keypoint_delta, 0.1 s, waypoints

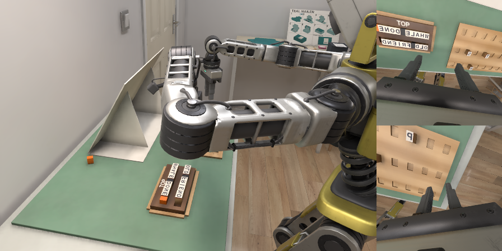R 104 473 1097, 0 100 0, -33 0 94, 29. L 11 411 716, 9 99 10, 22 -12 97, 74. Base. Camera 570, 2 49 87, 100 -3 0

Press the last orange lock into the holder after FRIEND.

R499500500502500495498501504 L479521476487497500517499516 B500500500
